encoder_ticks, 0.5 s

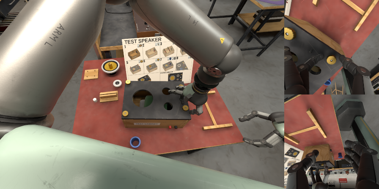R joints 112 91 -119 113 -73 30 -73, 363 -371 963, -6 57 -82, -99 -11 -1, 70, tips 0 -45 145, 23 44 147, 0 43 147, -23 43 147. L joints 118 -14 -119 96 -51 23 -114, 415 -128 963, 0 0 -100, -72 -70 -1, 39, tips 0 29 145, 23 -103 129, 0 -27 146, -23 -102 129. Torso joints 760. Base. Camera 121 12 1472, 52 12 -85, 23 -97 0
3318,3089,694,3332,1214,2389,1219,70,0,-45,145,23,44,147,0,43,147,-23,43,147,3395,1885,689,3140,1468,2314,746,39,0,29,145,23,-103,129,0,-27,146,-23,-102,129,760,0,0,2048

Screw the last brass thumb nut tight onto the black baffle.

3317,3089,694,3332,1214,2389,1218,71,0,-45,145,23,43,147,0,43,147,-23,44,147,3395,1894,691,3161,1468,2304,755,33,0,26,145,23,-102,128,0,-24,146,-23,-103,129,760,0,0,2048
